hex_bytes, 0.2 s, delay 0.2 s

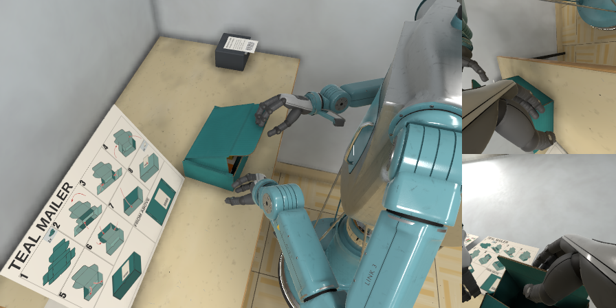R 97 695 634, -71 49 -50, -62 -78 11, 31, tips 15 24 124, 21 69 125, 4 70 126. L 10 775 474, -75 63 18, -43 -28 -86, 36, tips 15 -21 125, 21 -72 125, 4 -72 125. Base. Camera 1630, 0 79 62, 100 0 0

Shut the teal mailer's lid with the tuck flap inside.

7B770585F8C18967DFB038008008008008008008008008005E28D28C87E0A317F8A03800800800800800800800800800800800800
